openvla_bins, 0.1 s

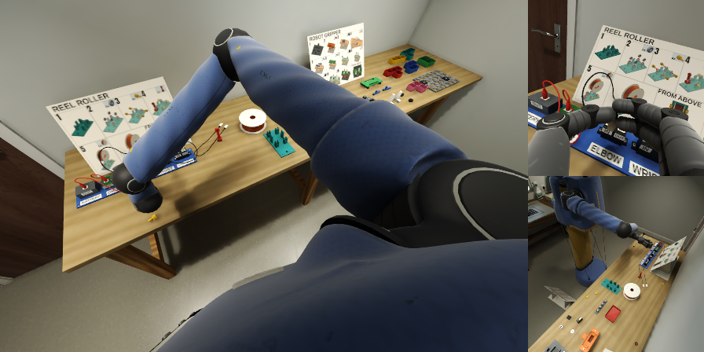R -521 -49 754, -65 -47 60, 70 -67 24, 0, tips 0 -12 158, 15 4 158, -15 12 161. Base. Camera 1559, 0 -57 -82

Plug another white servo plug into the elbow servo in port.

125 127 131 133 129 135 0 128 128 128 128 128 128 128 128 128 128 128 128
